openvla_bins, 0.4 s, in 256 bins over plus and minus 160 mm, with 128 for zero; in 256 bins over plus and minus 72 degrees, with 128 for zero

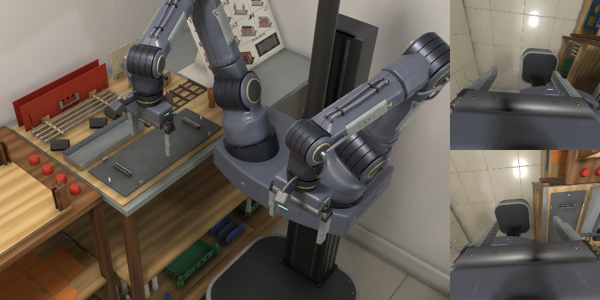R -178 -24 1407, -2 76 65, -77 -42 48, 110. L 153 155 1220, -2 76 65, -77 -42 48, 110. Base. Camera 1178, 2 -76 -64

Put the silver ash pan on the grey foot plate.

100 115 190 128 128 128 229 128 128 128 128 128 128 255 128 128 128
